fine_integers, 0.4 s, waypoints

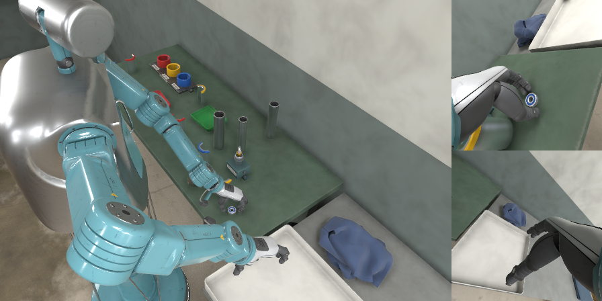R 345 -450 1135, 0 0 -100, 100 0 0, 96, tips 15 -12 123, 21 106 124, 4 106 125. L 420 -100 865, 0 0 -100, -97 25 0, 42, tips 15 -18 124, 24 -75 126, 7 -75 125. Base. Camera 102 -810 1974, 26 65 -72, 93 -35 2
34535,-44991,113470,-22212,-22211,3,9600,1504,-1200,12308,2122,10561,12426,405,10631,12533,41997,-9972,86462,-19215,24800,-28,4216,1462,-1803,12411,2381,-7526,12555,684,-7512,12490,0,0,0

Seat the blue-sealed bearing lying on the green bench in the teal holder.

34549,-44988,113466,-22209,-22213,1,9600,1500,-1198,12309,2123,10560,12426,403,10630,12534,42084,-9925,86262,-19218,24803,-13,2953,1467,-2455,12417,2391,-6683,12467,682,-6836,12491,-1,2,3
